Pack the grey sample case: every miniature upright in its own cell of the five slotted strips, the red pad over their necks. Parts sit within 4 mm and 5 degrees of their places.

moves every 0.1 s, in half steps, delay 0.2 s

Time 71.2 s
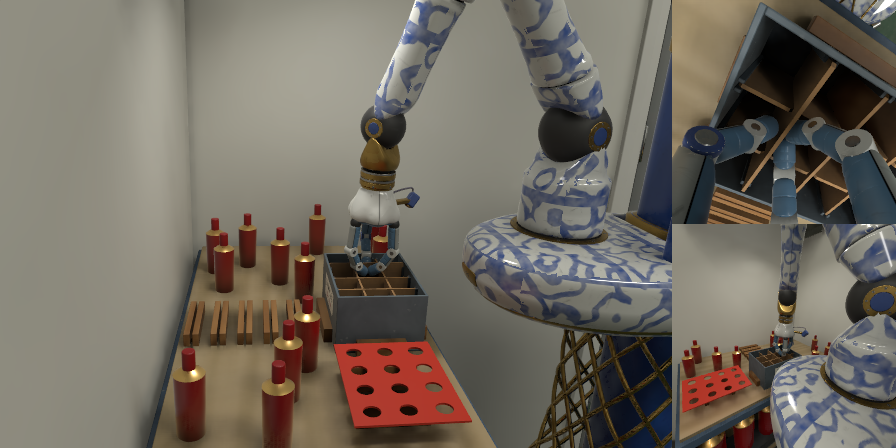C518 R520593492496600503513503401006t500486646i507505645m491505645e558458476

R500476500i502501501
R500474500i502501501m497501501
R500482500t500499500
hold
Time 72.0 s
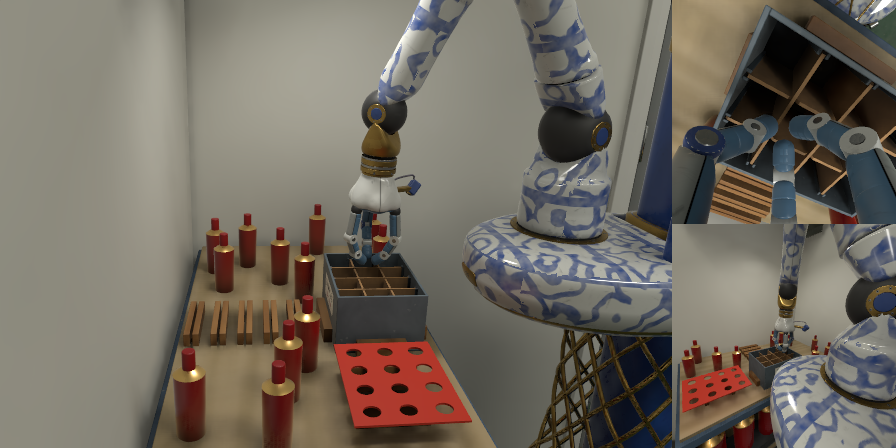C518 R520587492495600503513503401012t500486647i512507646m488507646e563455476

R447484521498526498500t500493500
R437480525498532498500
R433478528498536498500e467524490
R432478530498536498500e465526488
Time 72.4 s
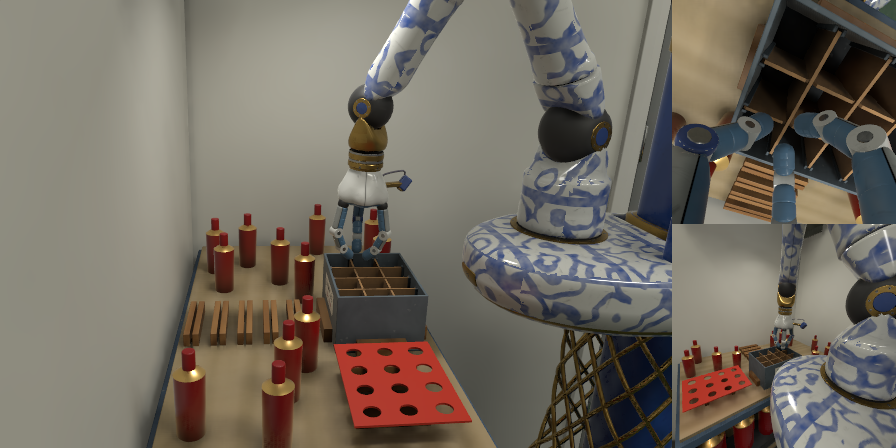C518 R513585494497600502502502400023t500480647i517510646m483510646e560456475

R433480526498534498500
R439482525498532498500
R455488518498524500500
R471494514498516500500
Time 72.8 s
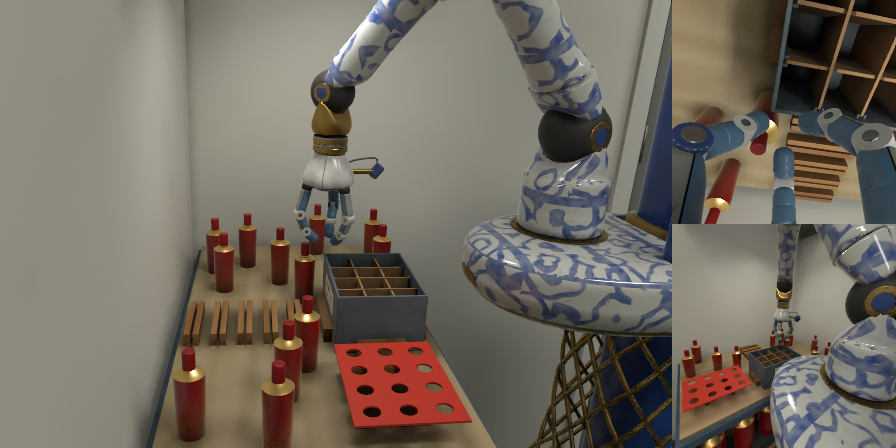C518 R499580500499600501476501403027t500478647i519511646m481511646e553462473

R484500507500508500500
R492504502
hold
hold
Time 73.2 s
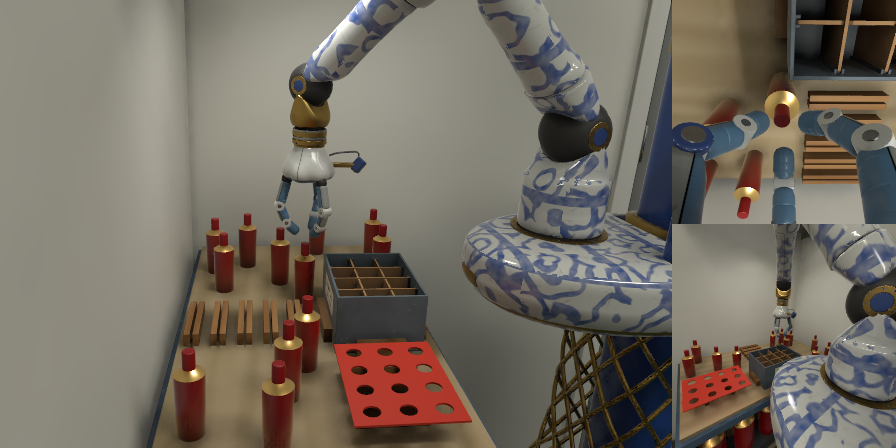C518 R492579503500600500463500407027t500478647i519511646m481511646e548465473

hold
R500526502t500506500i496498500m504498500
R500550502
R498548500t500506500i496498500m504498500
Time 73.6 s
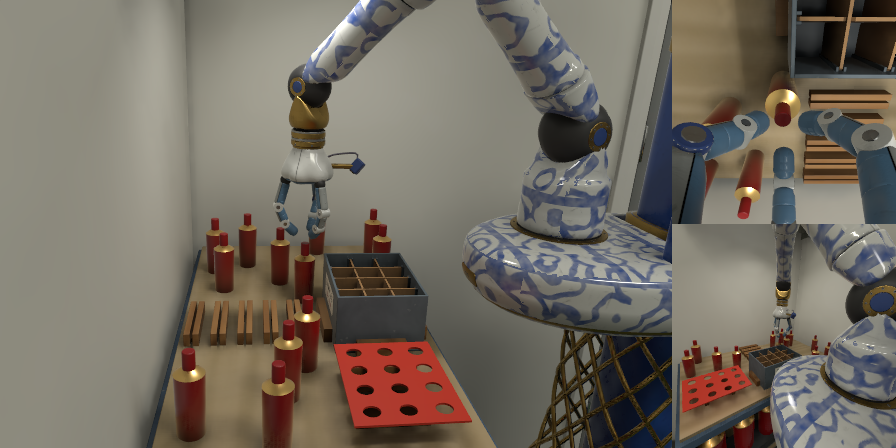C518 R491580503500600500463500407027t500478647i519511646m481511646e548466473

R500528500t500506500i496497500m504498500
R500512500t500506500i496497500m504498500
Rt500506500i496497500m504497500
R500500500t500502499i499499499m501499499
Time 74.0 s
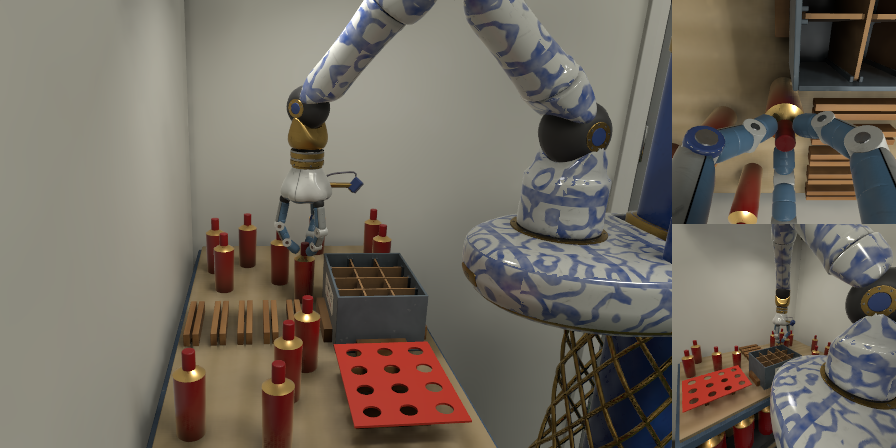C518 R491588503500600500463500407015t500486647i514508647m486508647e543470474

Rt500506497i493496496m507496496
Rt500510494i487493492m513492492
Rt500513493i483490490m517490490
R500494500i484491490
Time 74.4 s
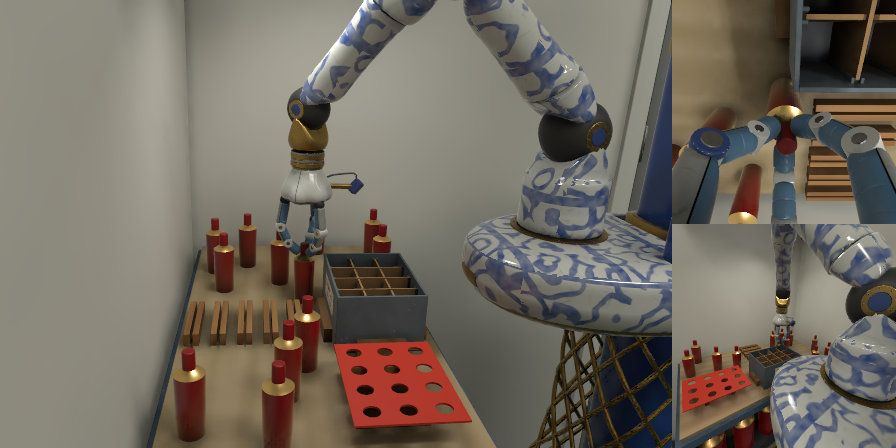C518 R491589503500600500463500407011t500488647i513507646m487508646e543470474

R500476500e512492493
R500452500e524480493
R500422500e538468496
R502402500e548460499
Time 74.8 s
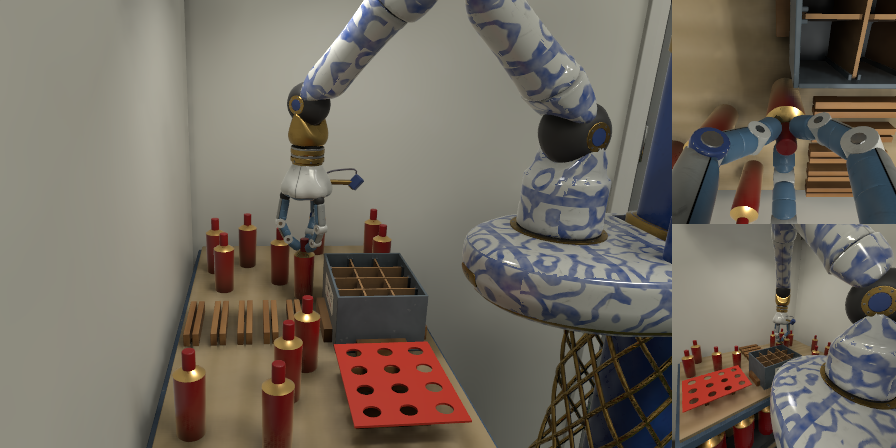C518 R491585503500600500463500407010t500489646i512507646m487507646e544469474

R508394496e556458503
R515398489e560458505
R543422476e572454504
R570450458e584452505
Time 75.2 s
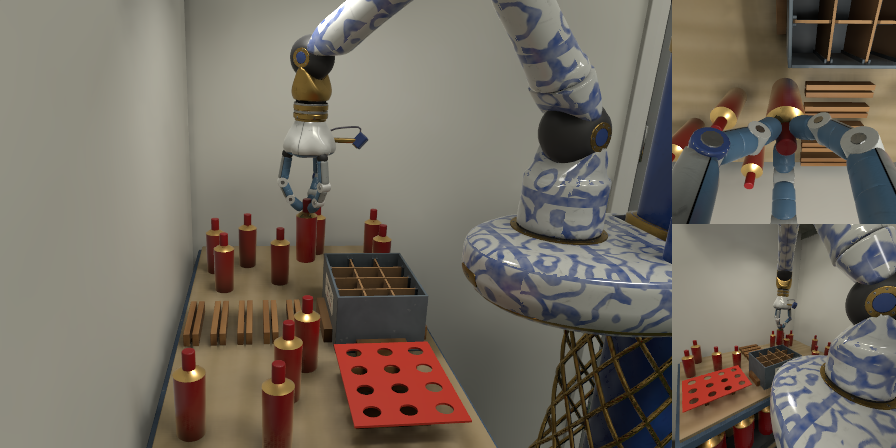C518 R492565502499600500463500407010t500489646i512507646m487507646e555461473

R587476447e591456513
R593492443
R593500443
R595500443
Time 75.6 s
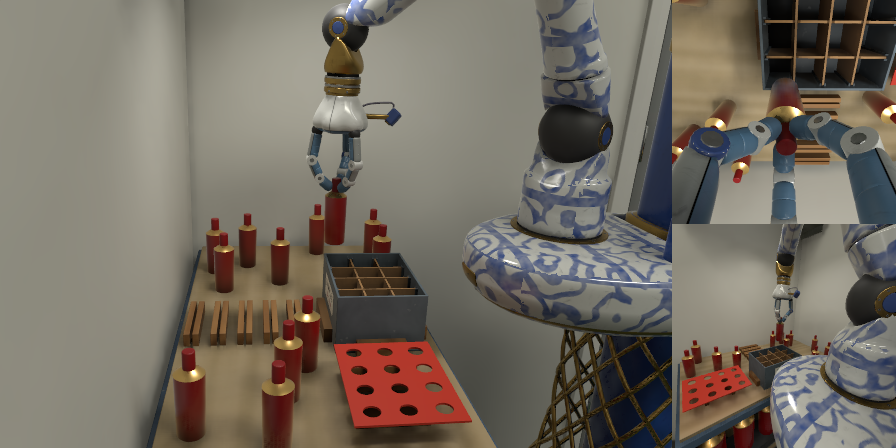C518 R507555493499600500463500407010t500489646i512507646m487507646e572451475

R593502445
R587508447
R562518463
R535526478
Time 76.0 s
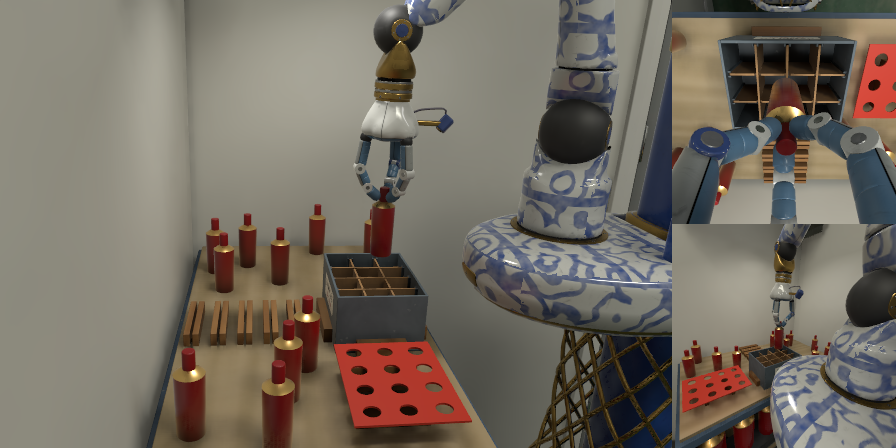C518 R526556482498600500463499407010t500489646i512507646m487507646e591445488

R513524489
R506514496
hold
hold
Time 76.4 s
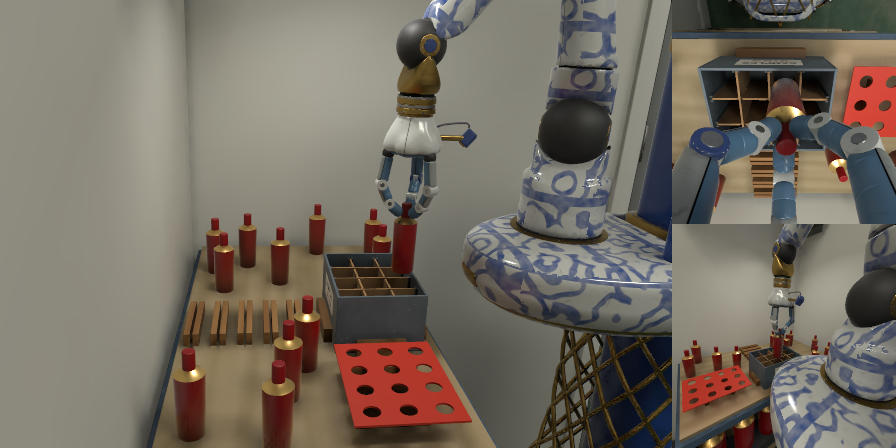C518 R533561477499600500463500407010t500489646i512507646m487507646e594444492

R500500500
hold
R500504500
R500520500500502502500t500512493i485492491m516492490
R502544500500502504500
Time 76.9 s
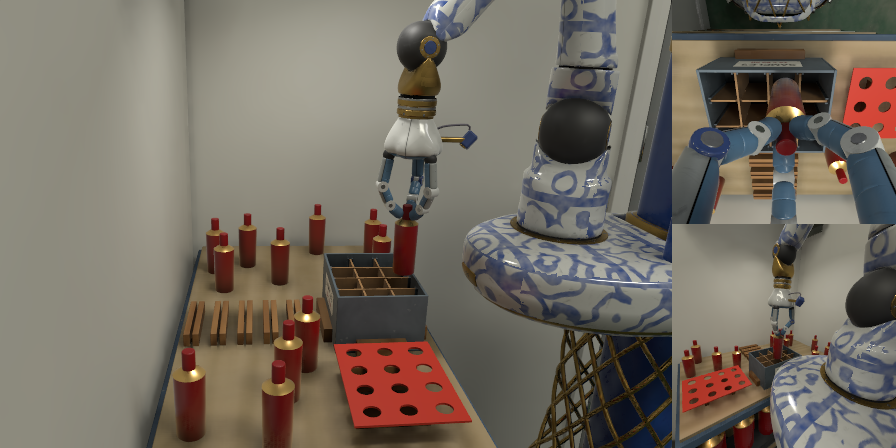C518 R533561477499600500463500407010t500489646i512507646m487507646e593444492

R502570500500500504500
R500586500
R498584500500500502500
R500572504
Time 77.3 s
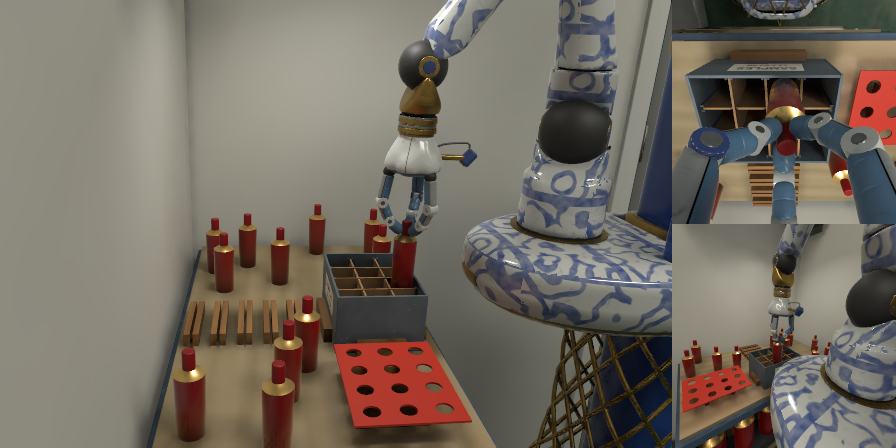C518 R534570477498600500463499407010t500489646i512507646m487507646e588446482

R500548504
R500528500
R500512498
R500504500
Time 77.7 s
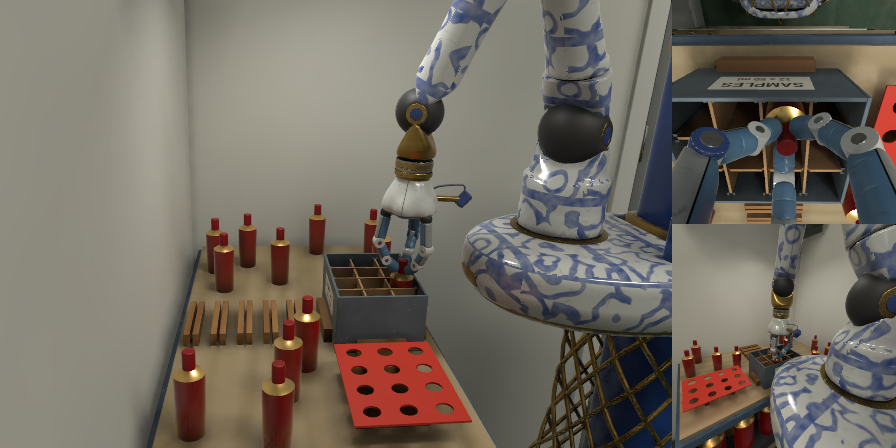C518 R533586478498600501462500407010t500489646i512507646m487507646e574451471

hold
hold
Rt500509496i488494494m513494494
R500498500t500503499i496498498m504498498
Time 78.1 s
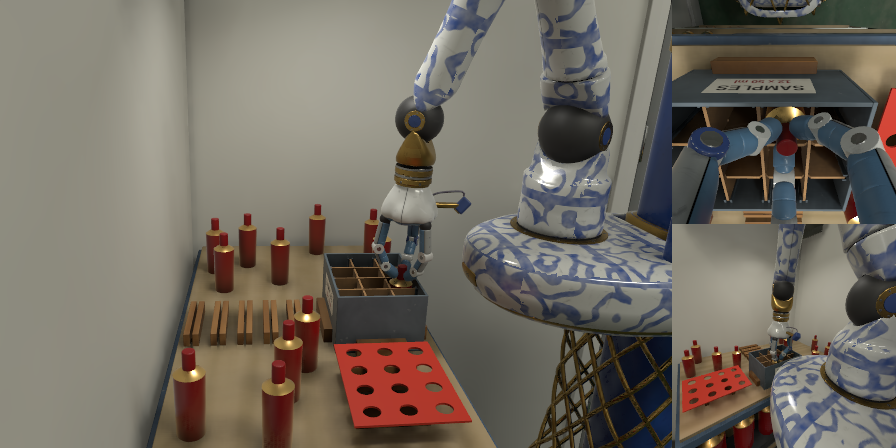C518 R533587478497600500463499407010t500489646i512507646m487507646e572452471

Rt500499500i501500500m499500500
R500498500t500499500i501501500m499501500
R500496500t500498499i501501499m499501499
Rt500498499i502501499m499501499
R500492500t500493500i505503500m495503500
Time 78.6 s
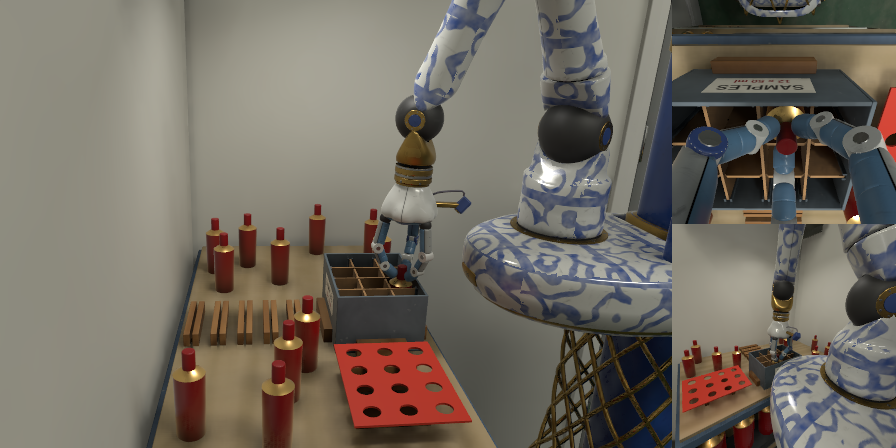C518 R533587478497600500463499407014t500487647i514508646m485508647e572452471

R500484502t500492500m494503500
R500466506m495503501
R501452516t500497500m499501500
R499462548m501500500
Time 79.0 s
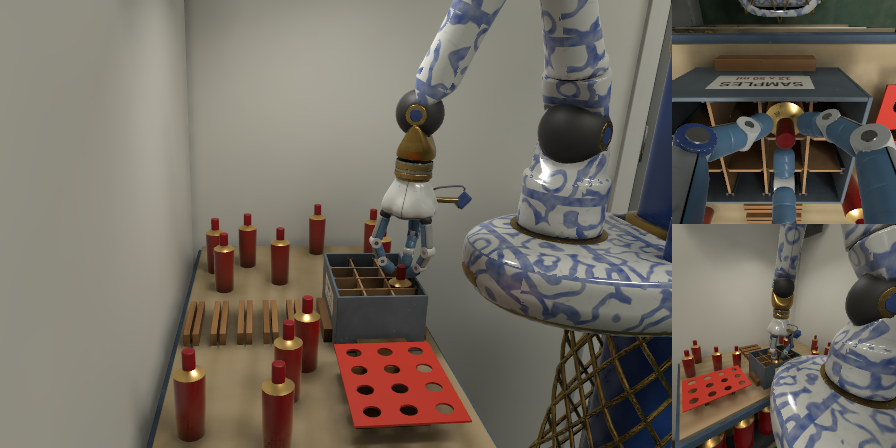C518 R533584478497600500463499407025t500480646i518510646m481511646e574451472

R494482580m501499500
R491496599502500498500e481502521
R493500601e473506515
R493500601500500498500
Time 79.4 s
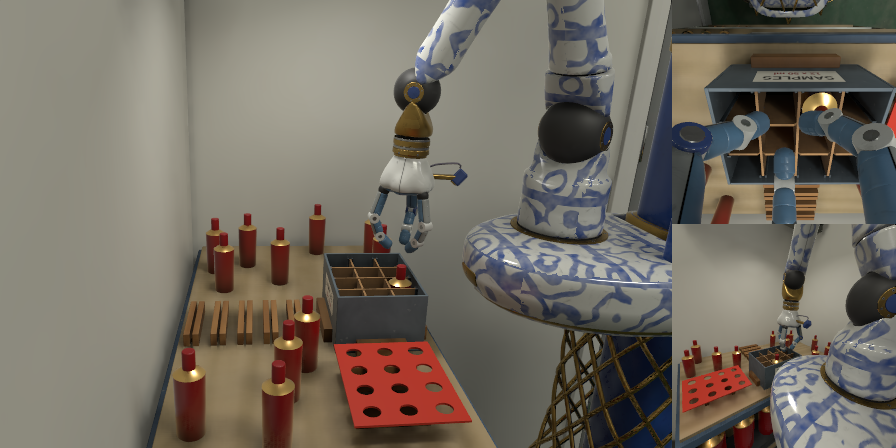C518 R532578490497600500463499407027t500479646i519511646m481511646e580448479

R493500601
R493502601
R493502599502500498500
R493500597
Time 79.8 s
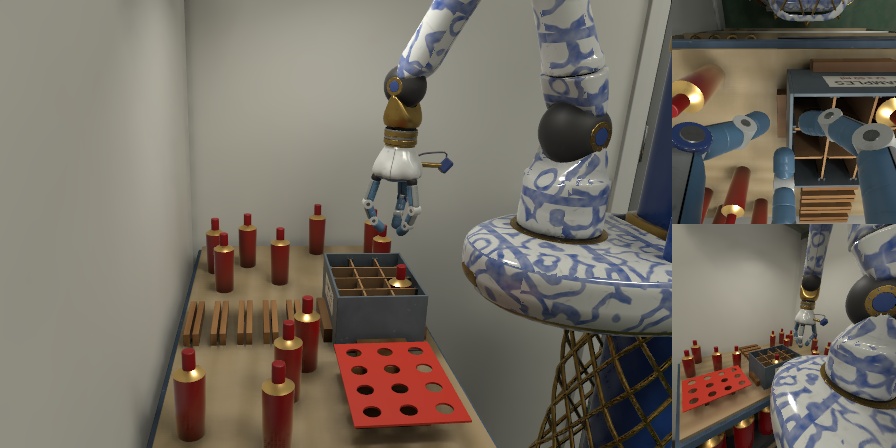C518 R531578511498600499463498407027t500479646i519511646m481511646e573449484

R493500589
R495502564
R496504540e476512509
R497504520
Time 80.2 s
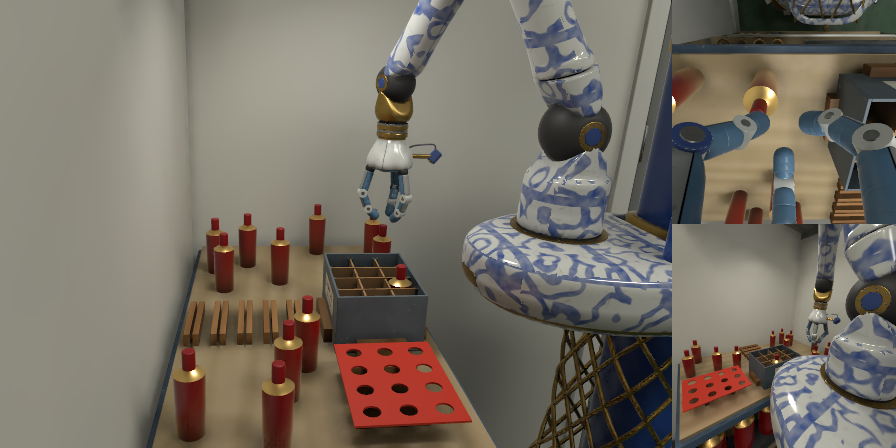C518 R530578531500600499463499407027t500478646i519511646m481511646e565452491

R500506508
hold
hold
hold
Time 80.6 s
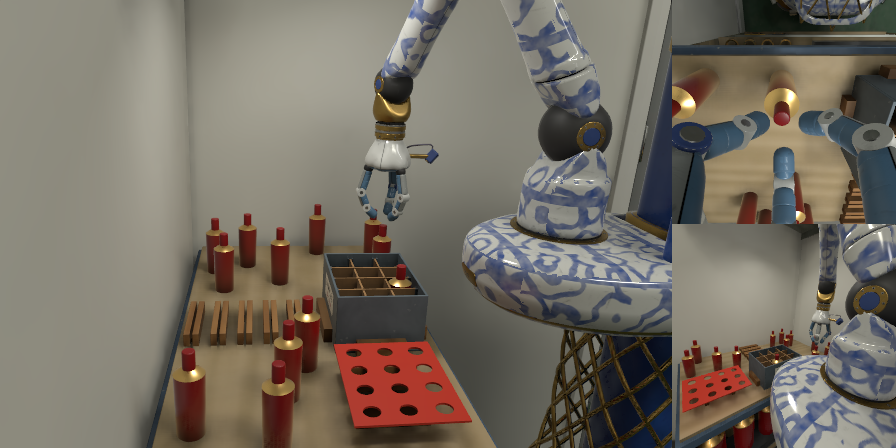C518 R529579535500600499463499407027t500479646i519511646m481511646e561454493

R500526502t500504500i496498500m504498500
R502550504
R502546502t500504500i496498500
R502526500t500504500i496497500m504498500
R502512500t500504500i496497500m504498500
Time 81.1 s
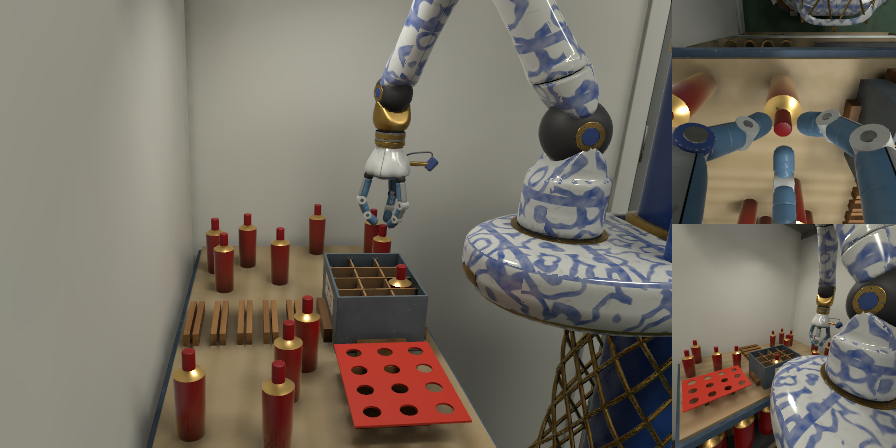C518 R529585535500600500463500407022t500481646i517510646m483510646e557457495

R500504500t500504500i496497500m504498500
Rt500504500i496498500m504497500
Rt500501499i497498498m503498498
Rt500506497i491495495m509495495
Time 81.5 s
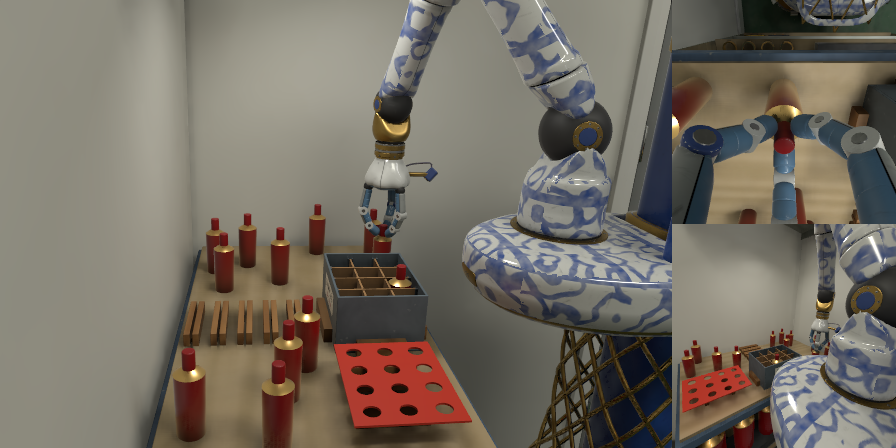C518 R530588535500600500463499407014t500486646i513507647m487508647e555458497

Rt500511494i485492491m515491491
R500496500t500512493i484492490m516491490
R500478498t500511494
R500456494i485492491
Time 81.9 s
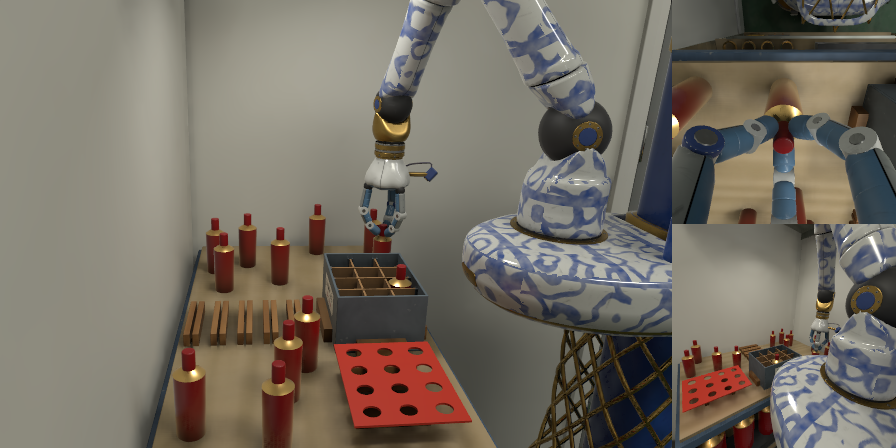C518 R530588535500600500463499407011t500486646i511506646m488507646e555458497

R501432478t500509496i488493493m513493493
R502416464500500498500t500508497i490494494m511494494
R503410452t500509496i488493493m513493493
R503416442t500511494i486493491m514492491
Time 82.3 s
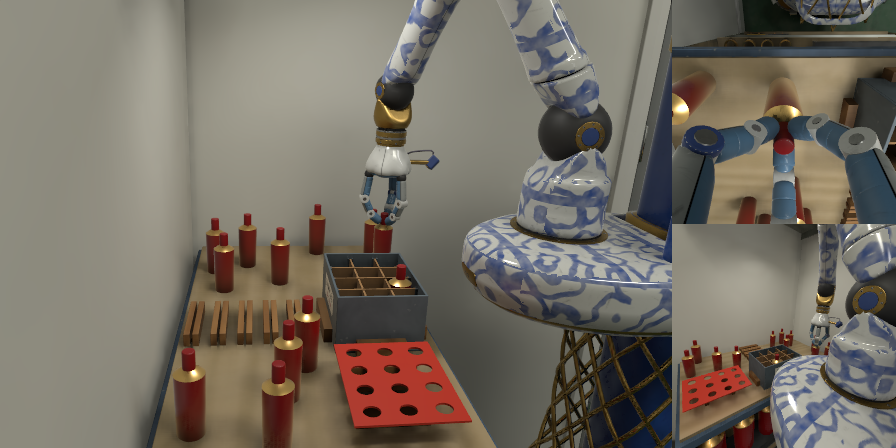C518 R530580533499600500463499407010t500487646i511506646m488507646e562454493

R502434428i485492491m515491491
R503454414
R505474404
R505490400
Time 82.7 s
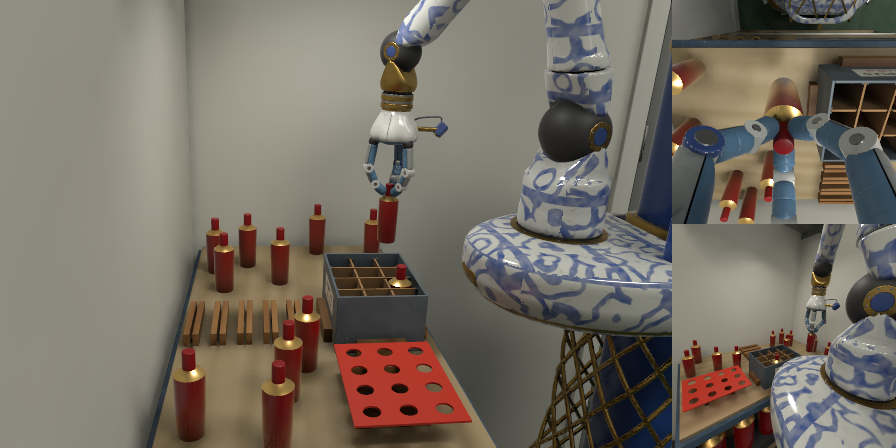C518 R530562521499600500463500407010t500487646i511506646m488507646e584446491

R505498400
R503500406
R502502428498500498500
R501506452
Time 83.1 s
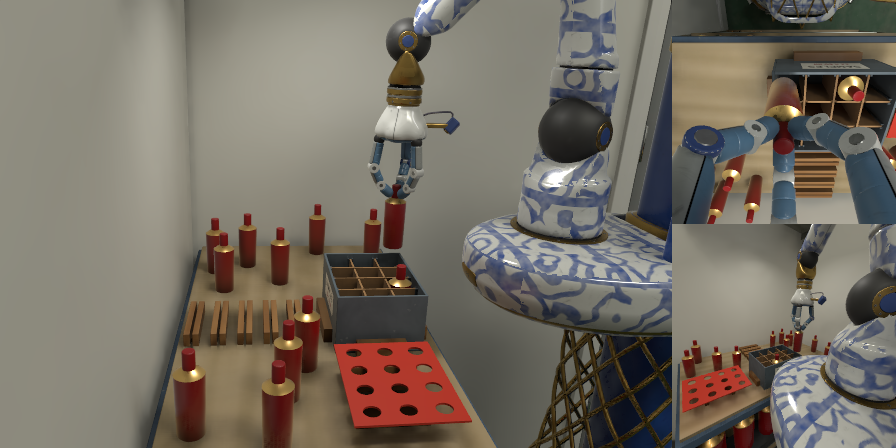C518 R531559500499600501462500407010t500487646i511506646m488507646e594444494

R501508476
R501506490
hold
hold
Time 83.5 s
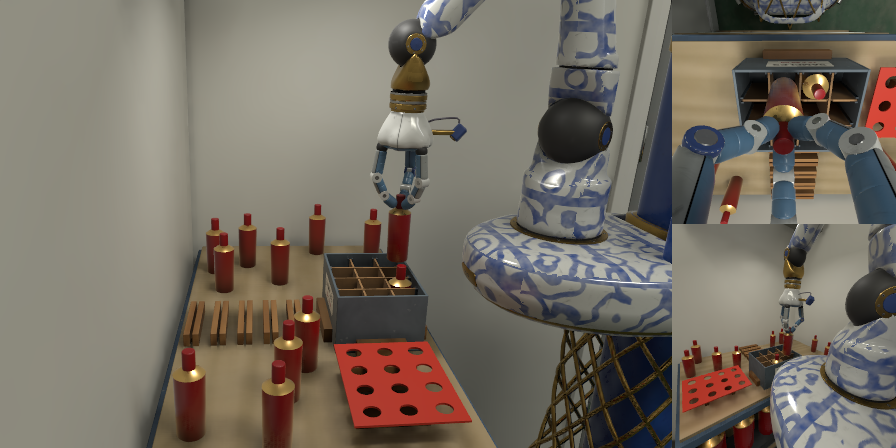C518 R532560489500600500462500407010t500487646i511506646m488507646e593444492

R500500500
hold
R500504500
R502520500500500504500
R502542500500500508500
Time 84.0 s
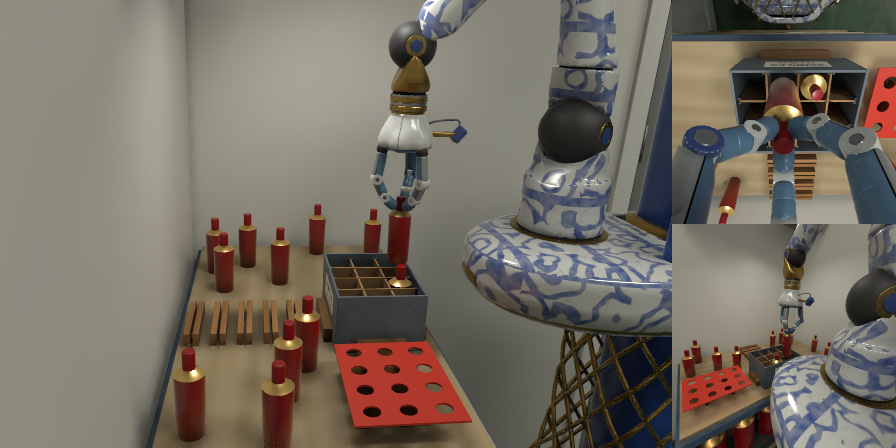C518 R532561488500600500462500407010t500487646i511506646m488507646e593444492

R502570500
R500588500e418522430
R500586500
R500572502
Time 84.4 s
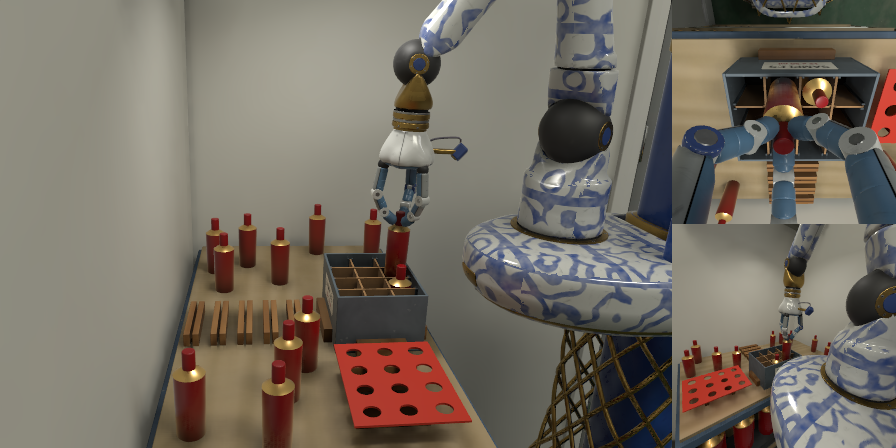C518 R532570488497600500463499407010t500487646i511506646m488507646e587445487

R502550504
R502530502
R502512500
hold
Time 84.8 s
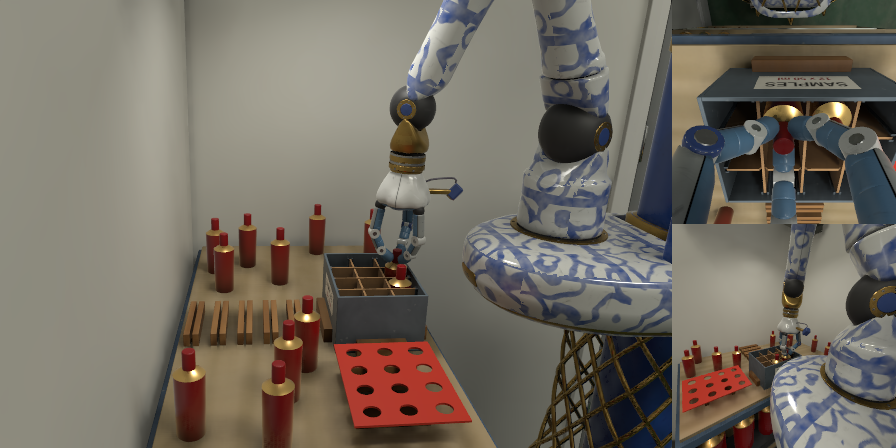C518 R532586489497600500462499407010t500487646i511506646m488507646e571451478

R500500500
hold
Rt500508496i489494494m512494493
R500498500t500503499i496498498m504498498
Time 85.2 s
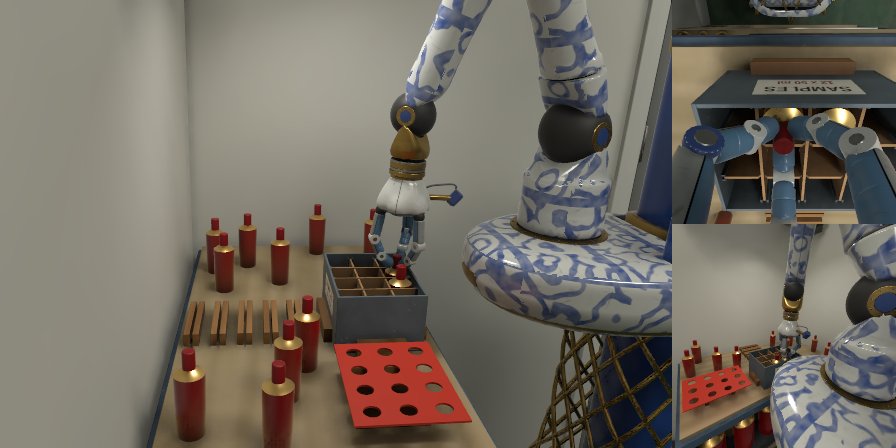C518 R532587489497600500463499407010t500487646i511506646m488507646e569452478

R498496500t500499500i501500500m499500500
Rt500499500i501501500m499500500
Rt500498500i501501500m499501500
Rt500498500i502501500m498501500
R500498500t500495500i505503500m495503500
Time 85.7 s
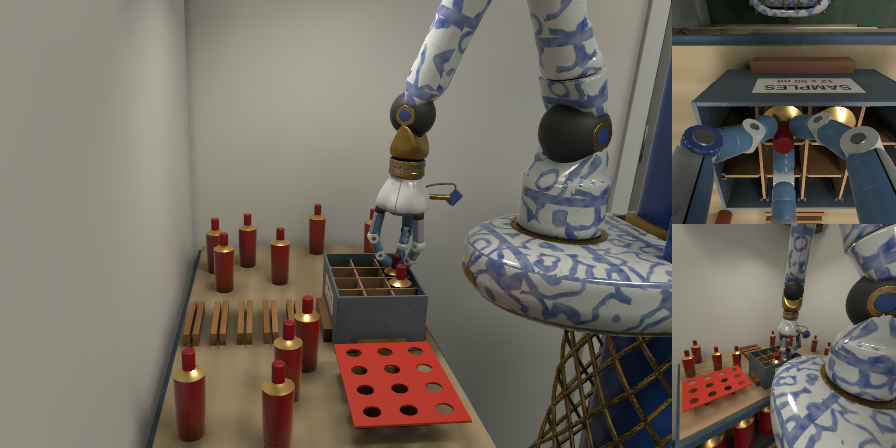C518 R532587489497600500463499407014t500485646i513507646m486508647e569452478

R502492500t500494500i505503500
R500484498t500496500
R496464492i503502500
R489448483t500499500
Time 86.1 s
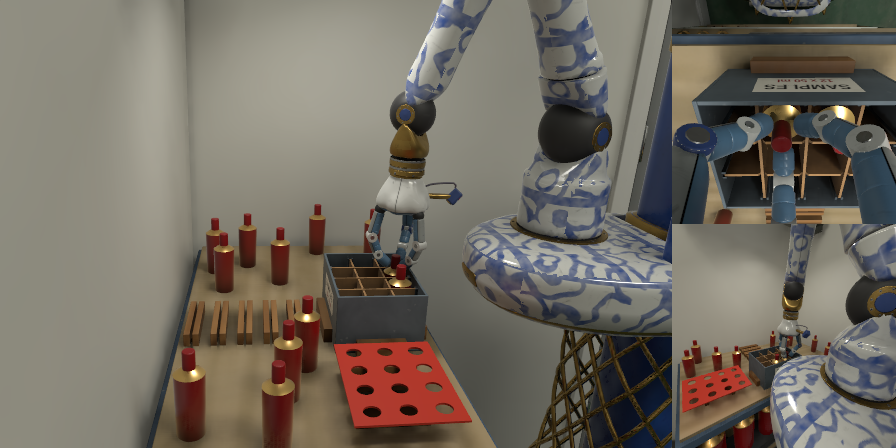C518 R532586489497600500463499407022t500480646i516509646m483510647e570451478

R469460454
R450484427502502498500
R439498411
R439500409e471526439
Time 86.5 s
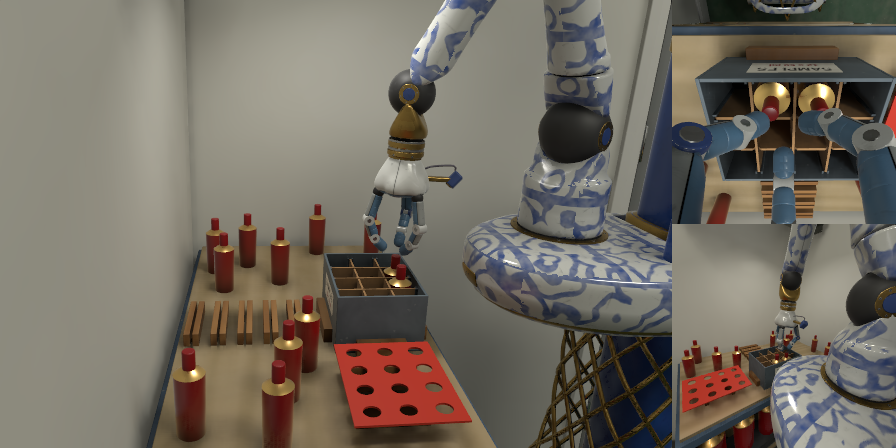C518 R529578484496600500462498407027t500478646i519511646m481511647e578449478

R439500409e473528439
R439500409498498500500e473532445
R439500409
R439498409498500500500
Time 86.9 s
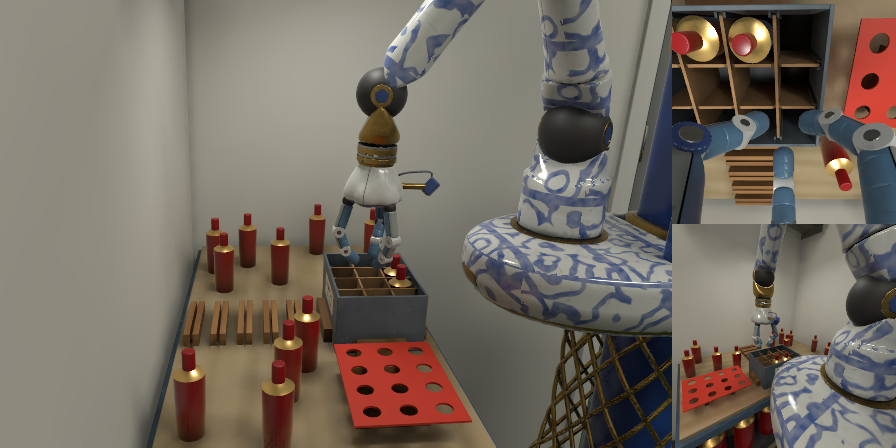C518 R516578465498600501462500408028t500478646i519511646m481511647e572454465

R439498409
R439500409498500500500
R441500411
R444500419498500500500
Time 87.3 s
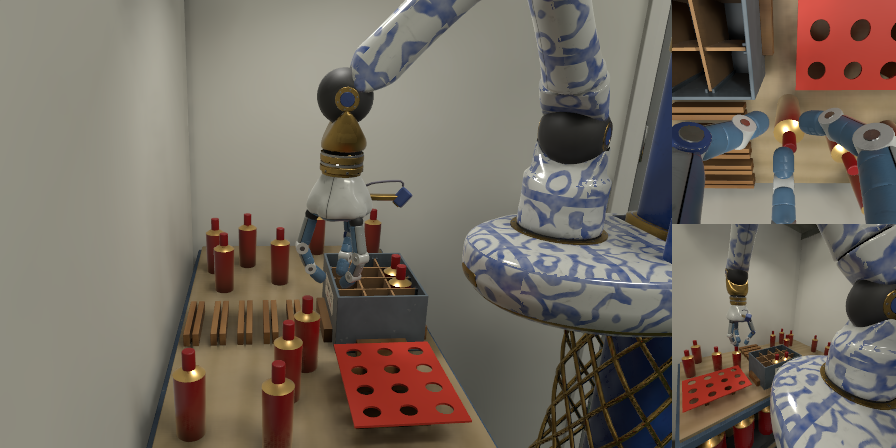C518 R504578445499600501462501407028t500478646i519511646m481511647e566462454

R457502436
R470504458498500500500
R485506479
R494506492
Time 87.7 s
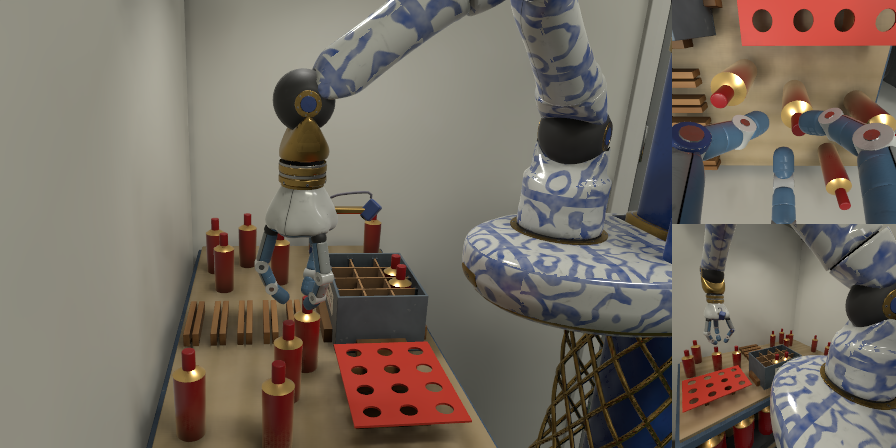C518 R493578428500600501462501407028t500478646i519511646m481511647e559472446

R498504498
hold
hold
hold
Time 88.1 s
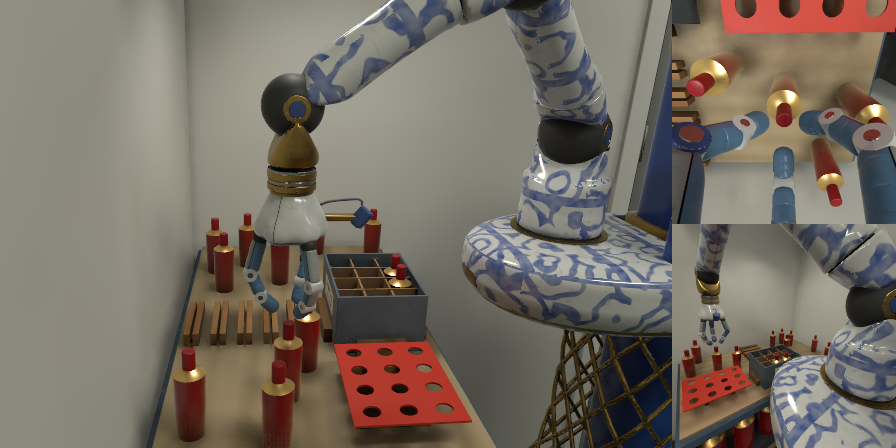C518 R491579425500600500462500407028t500478646i519511646m481511647e558474444

R500526500t500504500i496498500m505498500e495514488
R500550500
R500548498t500504500m505498500
R500528500t500504500i496498500m505497500
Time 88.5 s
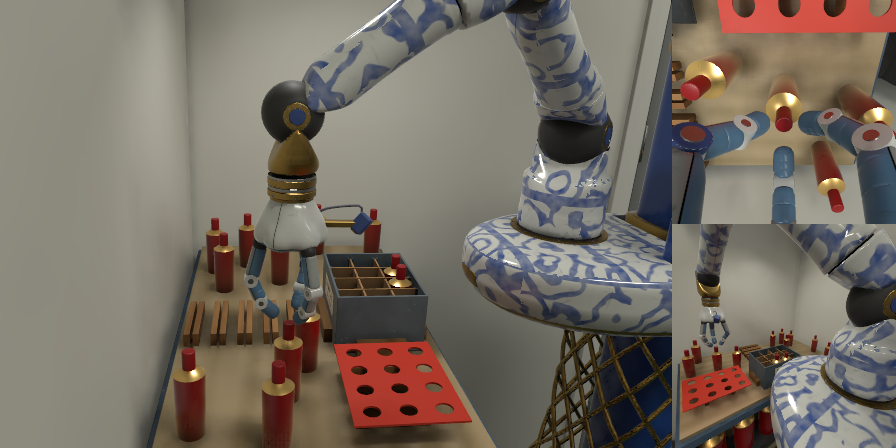C518 R491583425500600500462500407024t500480646i518510646m483510647e557475444

R500512502t500504500i496498500m504497500
Rt500504500i496498500m505497499
Rt500504500i496497500m501499499
Rt500501500i499499500m502499499
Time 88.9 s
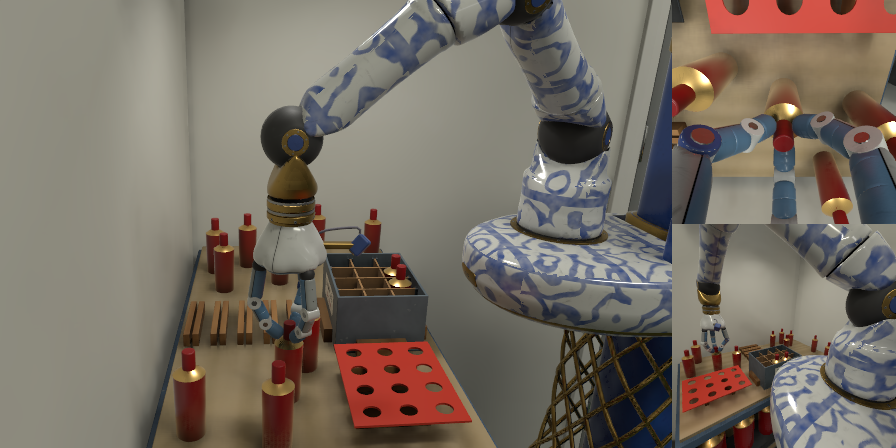C518 R491588425500600500462500407014t500485646i513508647m488507647e555479442

Rt500505498i494496496m508495496
Rt500508496i489493493m513492493
R500496500t500509495
R502476500i489494494
R504450502
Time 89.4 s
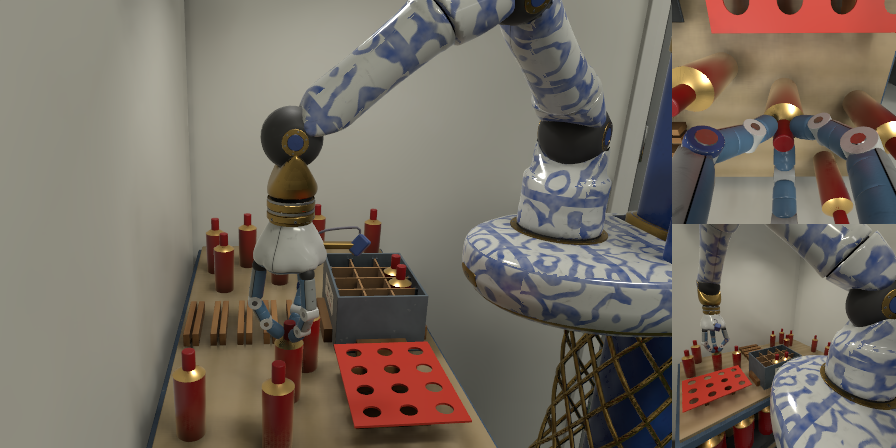C518 R491588425500600500462500407011t500486647i512507646m489507647e555479442

R511422509t500508496
R517404517t500509496m512492493
R527400527t500510495i487493493m513491492e548442531
R540408536t500511494i486492491m515490490e554442537
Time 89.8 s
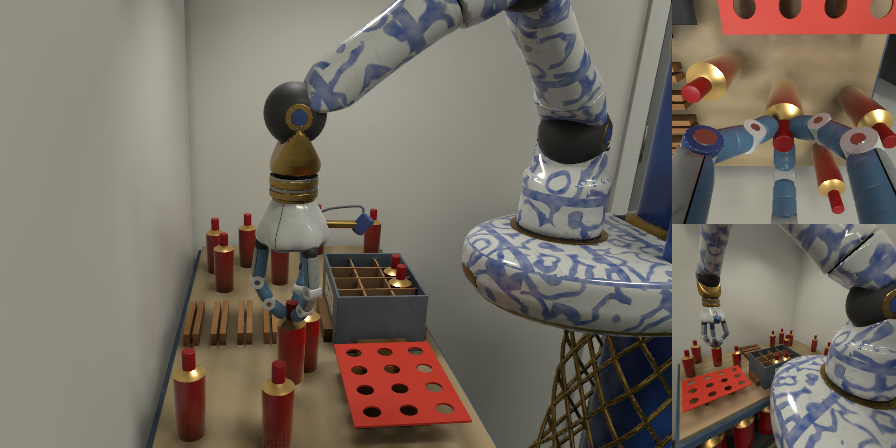C518 R492579425500600500462500407011t500486646i512507646m489507646e559473445

R559436551t500512494i485492491e559442547
R574466566e559444555
R580486574e557448559
R582496574
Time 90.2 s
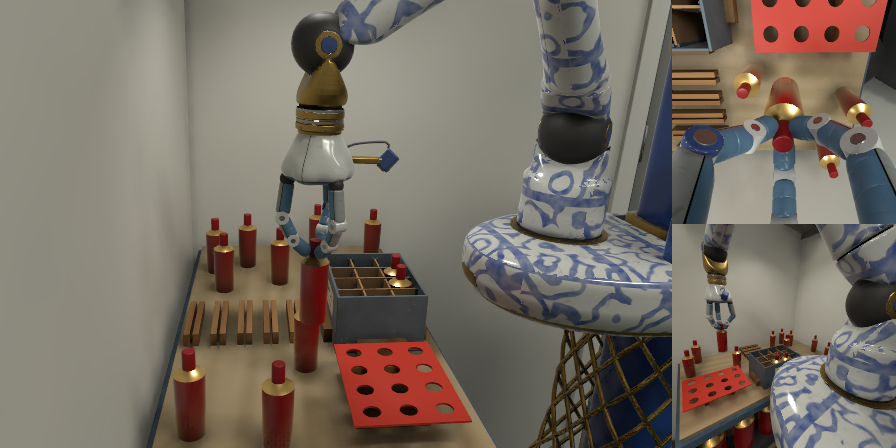C518 R500561433499600500462499407010t500486646i511506646m490506646e570460453

R582500576
R584500576
R582500574
R576500570
